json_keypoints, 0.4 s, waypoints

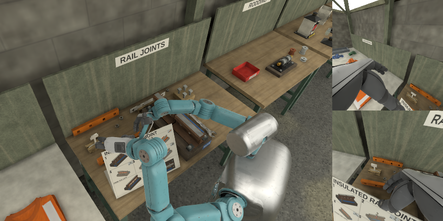R 633 66 293, 0 54 -84, 83 -47 -31, 30, tips 15 24 124, 24 70 126, 6 70 125. L 548 331 604, 45 -54 -71, -77 -64 0, 96, tips 15 12 123, 21 -106 124, 4 -106 125. Base. Camera 192 715 1329, 28 -62 -74, -87 -49 8
{"right": {"points": [632.8, 1.0, 394.0, 611.9, 77.9, 300.8, 653.3, 54.2, 285.4], "thumb": [15.2, 24.5, 124.3], "index": [23.6, 69.5, 125.6], "middle": [6.0, 69.7, 125.1]}, "left": {"points": [494.0, 396.3, 688.8, 504.0, 293.8, 604.1, 592.9, 368.4, 603.9], "thumb": [15.1, 11.9, 123.1], "index": [21.2, -105.6, 124.2], "middle": [4.1, -106.2, 125.3]}, "base": [0.0, 0.0, 0.000]}

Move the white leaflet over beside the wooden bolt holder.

{"right": {"points": [615.6, 13.8, 350.4, 594.5, 90.8, 257.4, 636.1, 67.0, 241.8], "thumb": [14.8, 24.2, 123.9], "index": [23.3, 69.6, 124.9], "middle": [6.0, 69.9, 125.2]}, "left": {"points": [494.0, 396.9, 688.9, 504.0, 294.4, 604.3, 592.8, 369.0, 604.0]}, "base": [0.2, 0.2, 0.000]}
